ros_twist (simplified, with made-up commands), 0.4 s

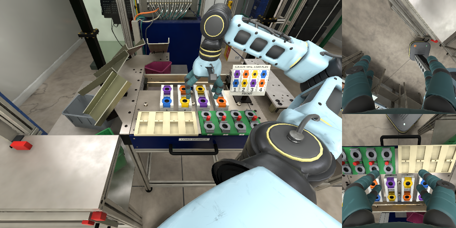R 335 -402 172, 0 0 -100, 67 74 0, 79, tips 18 -48 131, 19 48 131, -19 47 131, -19 -48 131. L 328 464 448, 0 0 -100, 0 -100 0, 112, tips 19 66 131, 19 -66 131, -19 -66 131, -19 66 131. Base. Head -42 48. Camera 110 -53 503, 50 -45 -74, -67 -74 0

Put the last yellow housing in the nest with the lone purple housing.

finished: true
